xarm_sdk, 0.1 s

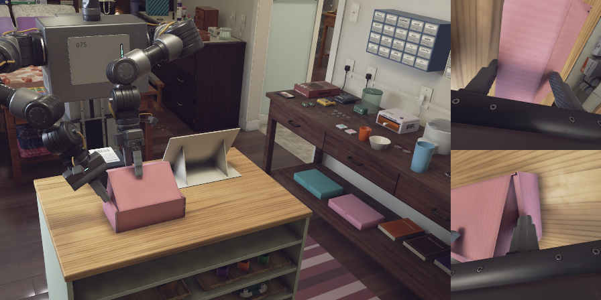R 620 -163 79, 20 46 -87, 10 -89 -45, 0. L 572 -62 124, 32 0 -95, 95 0 32, 81. Base. Camera 1722 -447 771, -77 47 -43, 49 87 7
right.set_servo_cartesian([619.9, -163.2, 79.5, -152.8, -12.8, -0.4])
right.set_gripper_position(0)
left.set_servo_cartesian([572.1, -61.9, 124.5, 161.2, -0.2, 90.2])
left.set_gripper_position(628)
base.move(0.0, 0.0, 0.0)

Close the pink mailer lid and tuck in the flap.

right.set_servo_cartesian([619.8, -164.0, 64.8, -153.9, -12.1, -0.1])
left.set_servo_cartesian([583.5, -61.8, 119.6, 159.0, 0.0, 90.3])
left.set_gripper_position(605)
